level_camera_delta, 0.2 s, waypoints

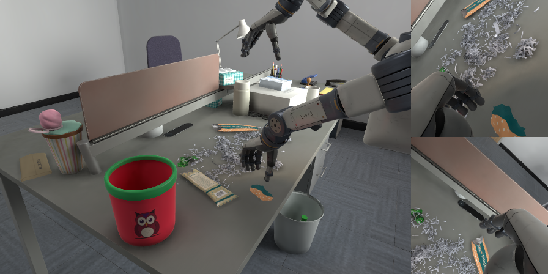R 176 122 898, 0 100 0, -83 0 56, 96, tips 15 -12 123, 21 106 124, 4 106 125, -13 107 122, -28 104 102. L 163 418 678, 0 100 0, 32 0 -95, 47, tips 15 -16 124, 21 -78 126, 4 -78 126, -13 -78 122, -28 -81 109. Camera 496, 0 41 91, 100 0 0

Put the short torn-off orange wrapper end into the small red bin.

R500500500 L500500500500500500500t500500500i500500500m500500500l500500500
